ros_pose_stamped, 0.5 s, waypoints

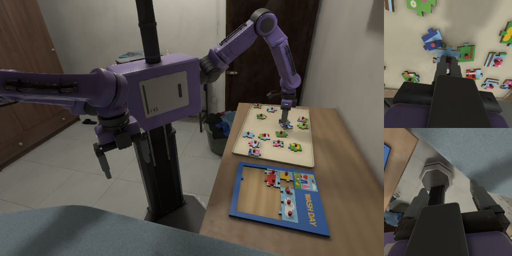R 382 -248 295, 0 0 -100, 0 -100 0, 94. L 241 622 78, 0 1 -100, 52 -86 -1, 11. Base. Camera 858 -318 649, -75 43 -50, 53 84 -7
right_pose: {position: {x: 0.3816, y: -0.2481, z: 0.2949}, orientation: {x: 1.000, y: -0.001, z: 0.000, w: 0.001}}
right_gripper: {position: 0.0940}
left_pose: {position: {x: 0.2407, y: 0.6218, z: 0.0777}, orientation: {x: -0.963, y: -0.269, z: -0.002, w: 0.004}}
left_gripper: {position: 0.0108}
base: {forward: 0.0000, left: 0.0000, turn_left: 0.000}

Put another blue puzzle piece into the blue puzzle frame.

right_pose: {position: {x: 0.3815, y: -0.2480, z: 0.2950}, orientation: {x: 1.000, y: 0.000, z: 0.000, w: 0.000}}
left_pose: {position: {x: 0.3570, y: 0.4454, z: 0.0773}, orientation: {x: -0.959, y: -0.282, z: -0.001, w: 0.001}}
left_gripper: {position: 0.0000}
